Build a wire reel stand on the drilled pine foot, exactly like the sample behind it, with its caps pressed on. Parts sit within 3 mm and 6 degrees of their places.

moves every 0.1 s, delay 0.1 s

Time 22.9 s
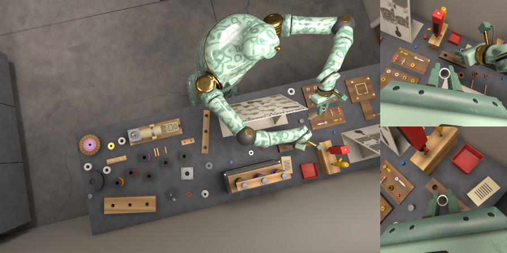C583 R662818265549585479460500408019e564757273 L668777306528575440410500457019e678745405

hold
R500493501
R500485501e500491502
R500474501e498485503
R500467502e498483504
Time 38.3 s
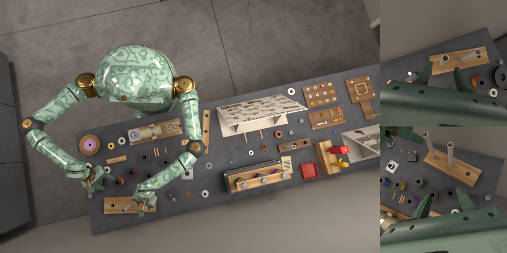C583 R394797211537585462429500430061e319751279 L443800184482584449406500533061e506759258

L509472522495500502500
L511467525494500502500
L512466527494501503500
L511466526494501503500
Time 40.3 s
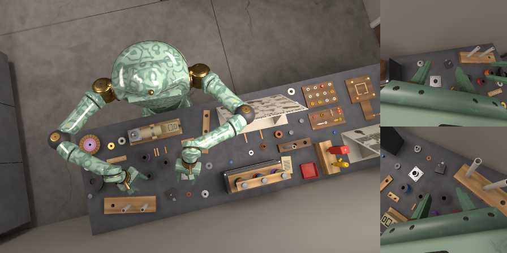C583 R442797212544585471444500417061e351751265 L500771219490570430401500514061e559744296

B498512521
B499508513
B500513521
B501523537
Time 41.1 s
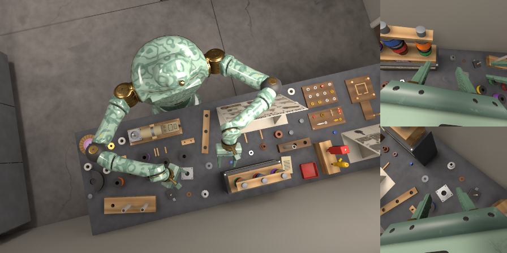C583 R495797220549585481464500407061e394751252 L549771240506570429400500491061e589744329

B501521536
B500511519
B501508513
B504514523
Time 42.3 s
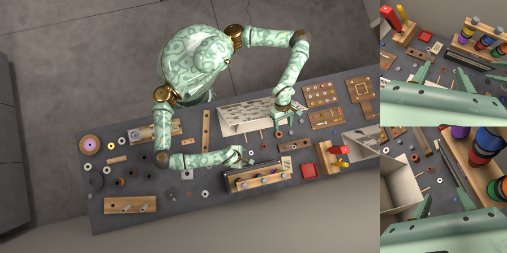C583 R572797248553585499498500400061e468751245 L616771285529570435409500458061e625744385

B508513526
B512521541
B516528552
B517530557
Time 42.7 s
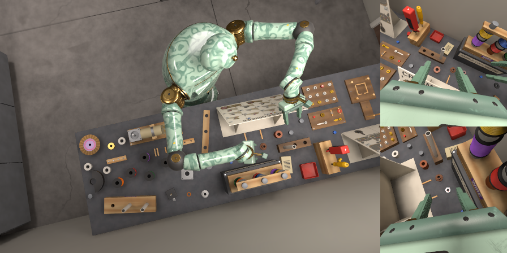C583 R591797257553585504507500400061e485751244 L632771299536570439414501450061e630743397

B516528554
B514523545
B510517532
B505508515
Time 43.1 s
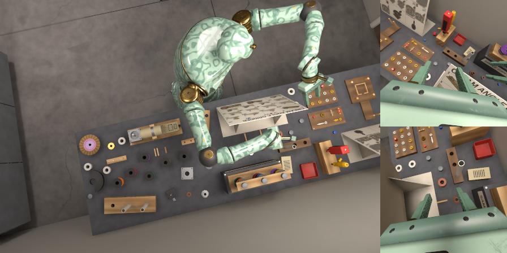C583 R621797277551585512522500403061e520751248 L655771324544570445422500438061e639744422

hold
hold
hold
hold
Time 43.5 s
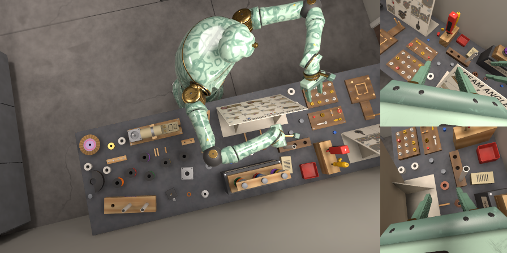C583 R623797278552585513524500403061e526751250 L656770326545570445423501436061e640744426

hold
hold
R503511502 L501508501502504501500
R509525504 L504519503503508502500
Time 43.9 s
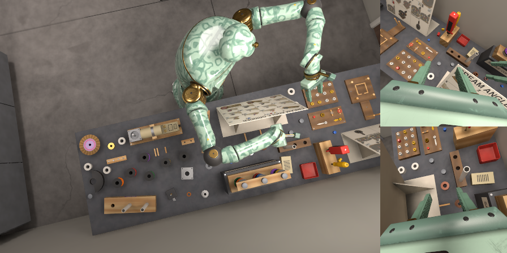C583 R623797278552585512524500403061e526751250 L656771326545571445422501437061e640744426

R514537505 L508528504505511503500
R516543506 L508533504506513503500
R516546506e521521504 L508537504506514503500
R516545506e520520505 L507540504506514503500
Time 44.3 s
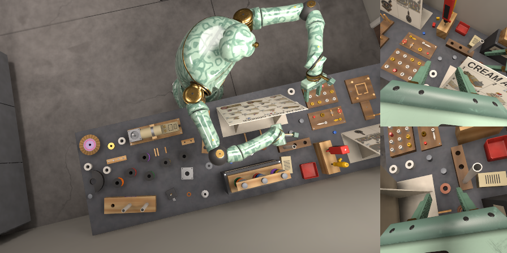C583 R629815281551585513524500403061e532758250 L660784328532577445413502452061e643752429

R514538506e517518505 L507543505506512503500
R510530505e512516504 L506545504505510503500
R506517503e507510503 L504546503503508502500
R502506501e502504501 L502546502502506501500
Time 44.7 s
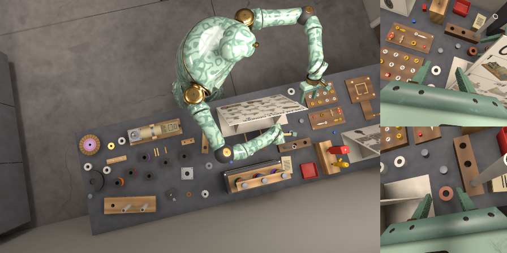C583 R635830283551585512524500403061e540766252 L663804329519583447405501468061e645763430

Re500501500 L502545502502505501500
R499500500500499500500 L502545502502504501500
R500500500 L501538502501503500500
L500529501501502500500
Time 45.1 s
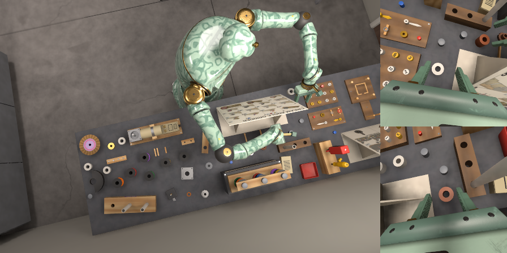C583 R635831283551585513525500403061e540767253 L664824330514585448403500475061e645774429

L500516501
L500506500
hold
L499500500
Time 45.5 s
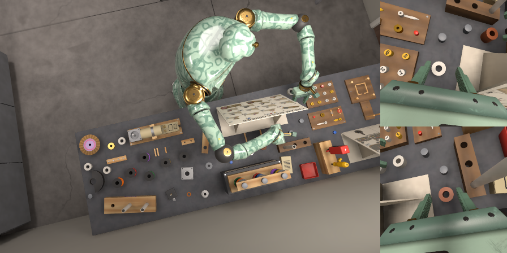C583 R635831283551585513525500403061e541768253 L664830330513585449403500476061e645778429

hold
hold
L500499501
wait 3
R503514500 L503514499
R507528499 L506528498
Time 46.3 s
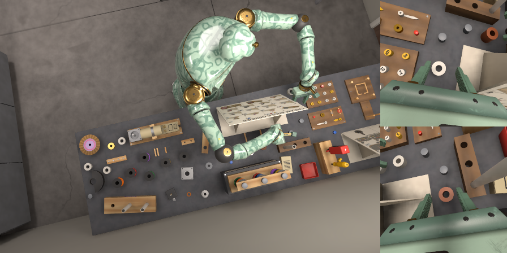C583 R635832283551585513525500403061e541768253 L664831330513585449403500476061e645778429

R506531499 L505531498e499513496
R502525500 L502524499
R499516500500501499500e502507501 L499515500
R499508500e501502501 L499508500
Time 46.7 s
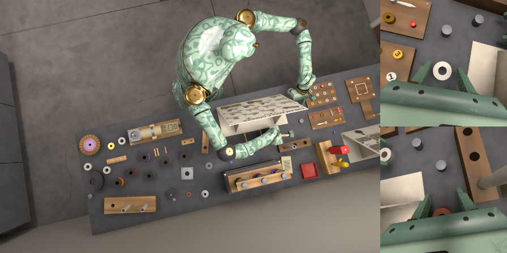C583 R637844283551585513525500403061e543775254 L666843330513585449403500476061e644784427

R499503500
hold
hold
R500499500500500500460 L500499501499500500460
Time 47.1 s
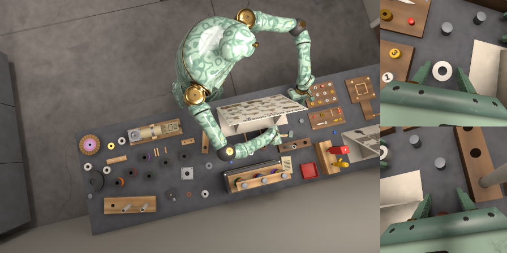C583 R637846283552585513524500403061e544776254 L666845330513585449403500476061e644785427

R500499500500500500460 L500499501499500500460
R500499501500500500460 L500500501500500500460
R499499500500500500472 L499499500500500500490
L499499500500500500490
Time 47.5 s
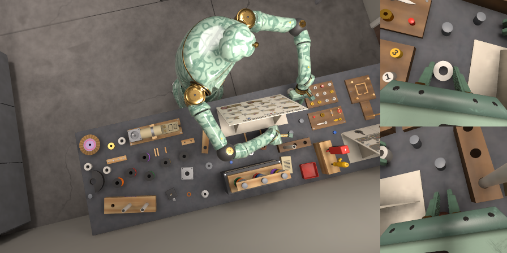C583 R637846283552585513524500403004e544776254 L666845330513585448403500476044e644785427

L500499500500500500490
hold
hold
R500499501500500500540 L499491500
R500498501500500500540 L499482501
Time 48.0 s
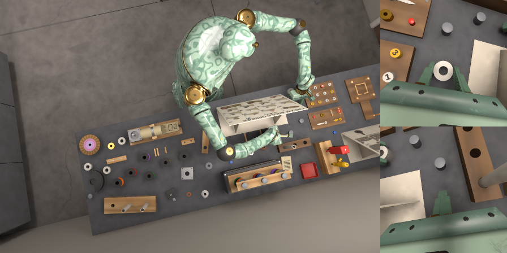C583 R637846283551585513524500403000e544775254 L666844330513585448403500476044e644785427

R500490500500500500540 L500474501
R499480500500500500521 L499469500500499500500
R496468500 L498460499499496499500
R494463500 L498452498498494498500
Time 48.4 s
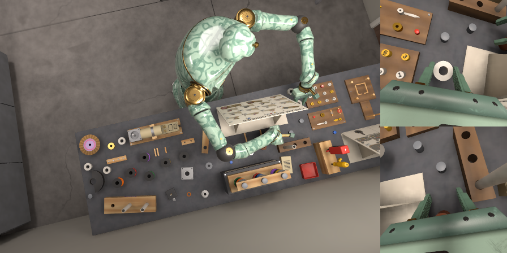C583 R637840283551585513524500403061e543773254 L666832330514584448403500474044e645780428

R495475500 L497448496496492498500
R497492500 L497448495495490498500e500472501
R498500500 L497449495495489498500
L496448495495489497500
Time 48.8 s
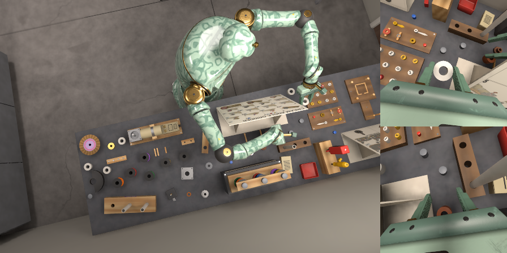C583 R635831283551585513524500403061e540768253 L665810328524580445408501461044e645769429

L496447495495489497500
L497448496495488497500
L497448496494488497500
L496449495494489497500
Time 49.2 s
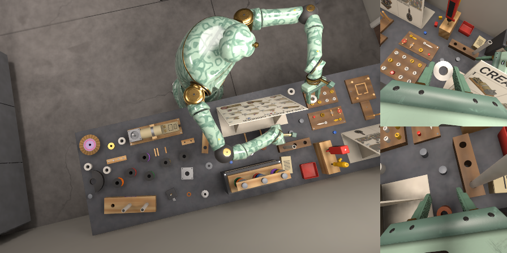C583 R635831283551585513524500403061e540768253 L664787326537574444416501446044e644757428

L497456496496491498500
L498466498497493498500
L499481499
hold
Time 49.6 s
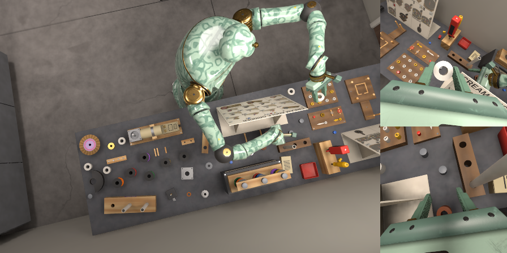C583 R635832283551585513524500403061e540768253 L663770324546570445423500436044e641747424

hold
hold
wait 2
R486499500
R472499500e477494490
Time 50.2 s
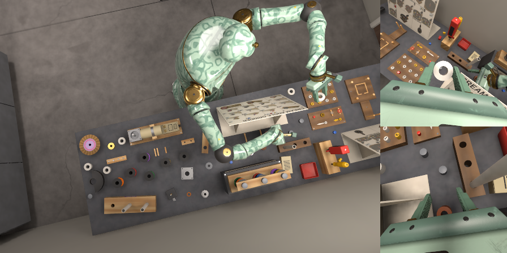C583 R635832283551585513524500403061e540768253 L663769324546570445423500436044e641747424

R467499500e472494489
R469500501500499500500e475497491 L498499500500499500500
R481500501
R492500500
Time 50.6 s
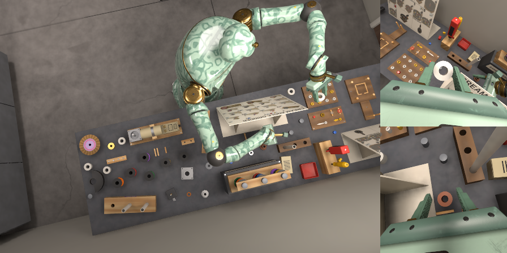C583 R623831283552585513524500403061e530766248 L663769324547570445424500435044e641747424

R498500500
L500499501
Le499497502
hold
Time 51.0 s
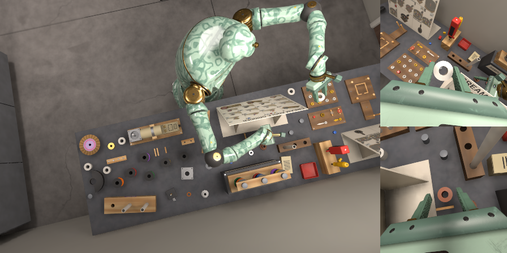C583 R621831283551585513525500403061e528766248 L663769324547570445424500435044e641746424

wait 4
R500499501
hold
hold
hold
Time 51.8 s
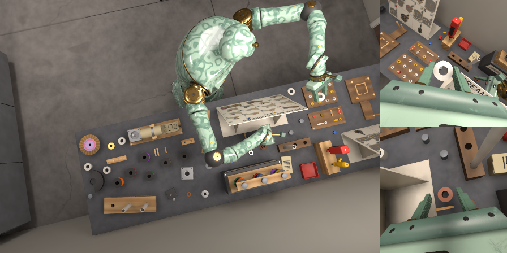C583 R621831283551585513525500403061e528766248 L663769324547570445424500435044e641746424

R504513502
R507527503
R505530502
R502525500
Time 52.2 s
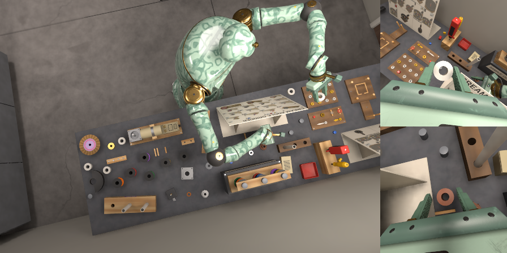C583 R623839283551585513525500403061e531770248 L663769324547570446424500435044e641746424

R500517500
R499509500
hold
hold
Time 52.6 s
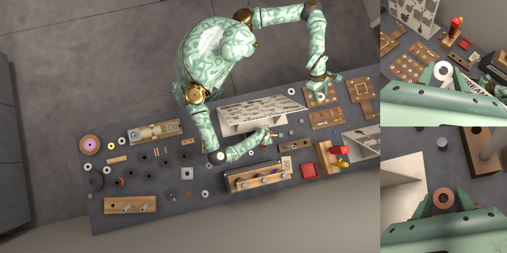C583 R623846283551585513525500403061e532774249 L663769324547570445424500435044e641746424

hold
R500499500500501500460
R500499500500501500460
R500499501500500500460
R499499501500500500490
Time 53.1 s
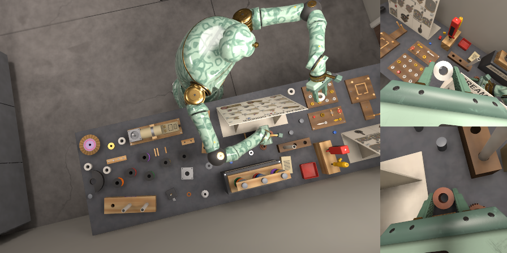C583 R623846283551585513524500403043e532774249 L663769324547570445424500435044e641746424

R499499500500500500490
R500500500500500500490
R500500500
hold
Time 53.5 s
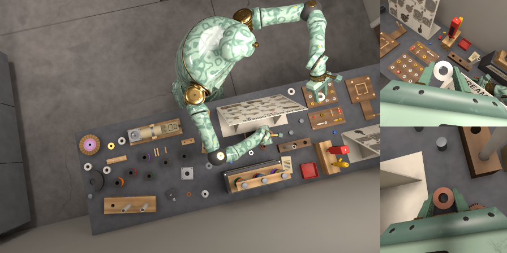C583 R623846283551585513524500403043e532774249 L663769324547570445424500435044e641746424

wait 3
R499491501
R499481501
R499473500
R499468500
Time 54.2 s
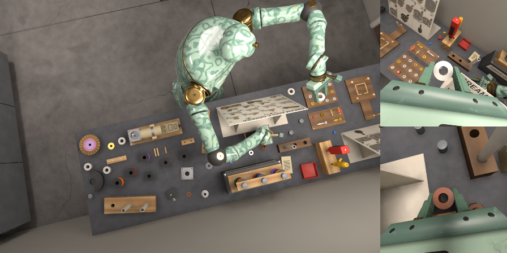C583 R623842283551585513524500403043e532772249 L663769324547570445424500435044e641746424

R501459501500501499500
R502451501499503499500e496472501
R502448500499505499500e497468503
R503447500500506499500
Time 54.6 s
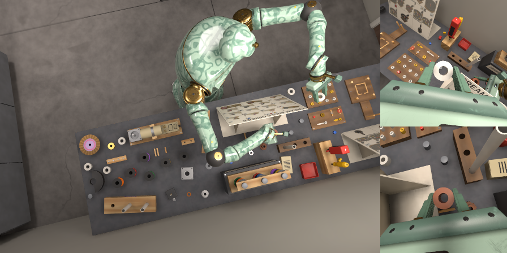C583 R623825283553584511522500402043e530763248 L663769324547570445424500435044e641746424

R504447501500506499500
R505448501500507499500
R507451500499510498500
R509456500499512497500
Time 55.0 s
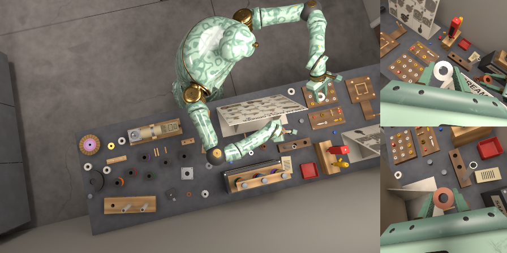C583 R625802283555583506512499401043e529751251 L663769324547570445424500435044e641746424

R510468500500515496500e507476512
R511480499500517495500
R512487499499517495500
R512489500499517496500
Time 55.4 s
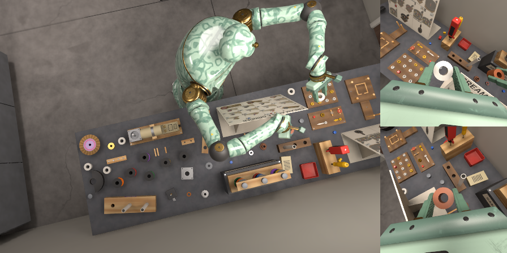C583 R630787283560580493490499401043e532741256 L663770324547570446424500435044e641746424

R511490500499518496500
R511490499499517495500
R509492500499515496500
R506493500499511497500
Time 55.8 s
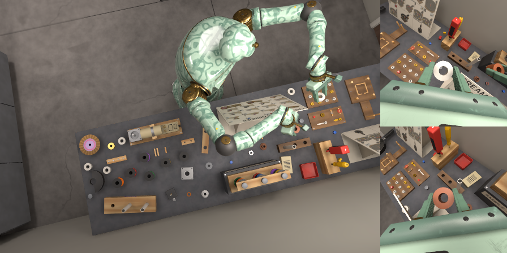C583 R635783283561576476464500407043e538735262 L663769324547570445424500435044e641746424

R503496500500506499500
hold
hold
hold
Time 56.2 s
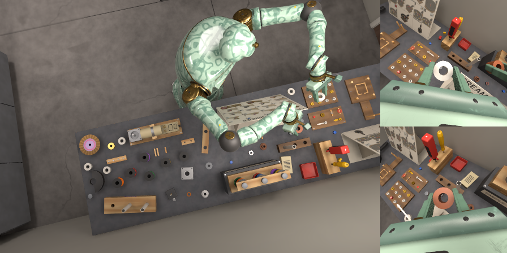C583 R637781283559575470454500411043e541732265 L663769324547570445424500435044e641746424

hold
B497495490
B490487473
R496499498500500499500 B484479457
B480473446
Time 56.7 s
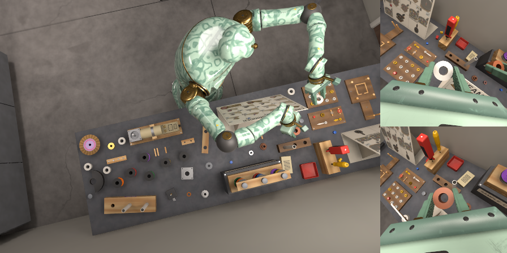C583 R632782278558575467451499413043e534732263 L659770318544570443421499438044e639746418

B478471441
B480474445
B484479456
B489485471
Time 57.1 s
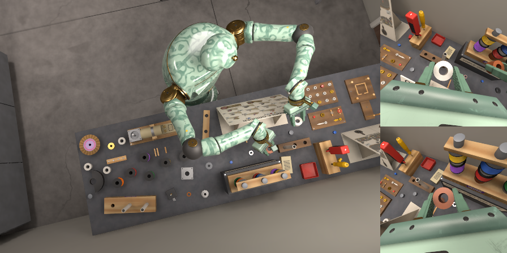C583 R597781254553574458437501422043e499732257 L630769289535570437412501452044e629746392

B495492485
B497491484
B494483471
B491474455
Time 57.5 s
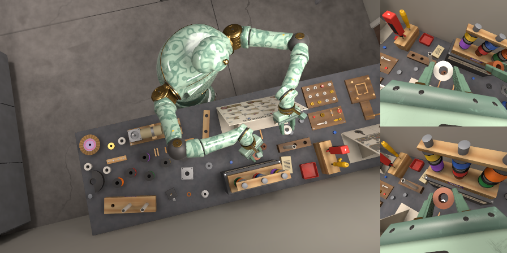C583 R583781247549574454432500427043e485732256 L619770280530570435409500458044e624746382

B489469444
B488467441
B488470446
B491476457
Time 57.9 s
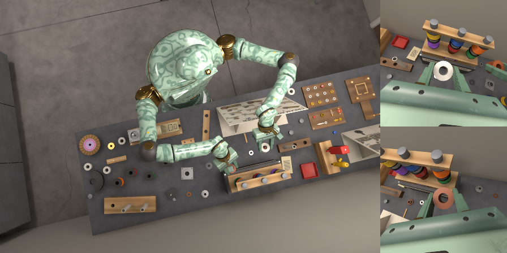C583 R547781229542574447421500438043e453732254 L588769256520570431404500473044e610746356

B495484473
B498492487
B499490484
B498481468
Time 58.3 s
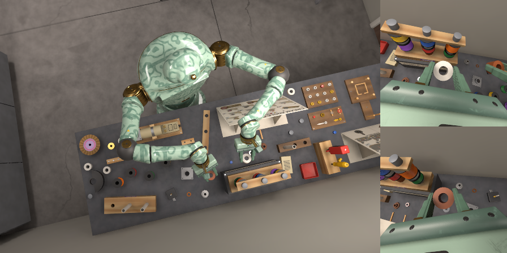C583 R526781222537574444416500446043e435733255 L569769245514570430402501482044e600746343

B497472453
B497466444
B496465442
B496468448
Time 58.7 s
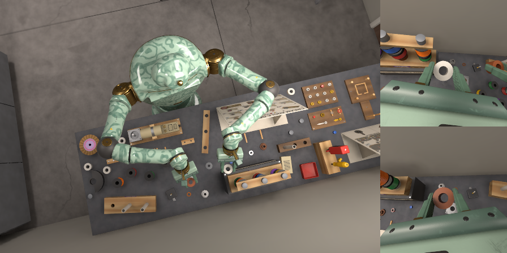C583 R496781212529574440410500457043e409732257 L541769229504570428400500495044e585746322

B498475460
B499486476
B500493487
B502489481
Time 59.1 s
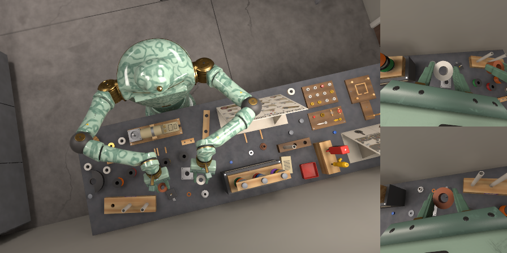C583 R466781206522574437405501468043e386733262 L513769218496570429400501507044e568746305

B504479465
B505470451
L493499499500500499500 B506465442
L499499501 B505465442
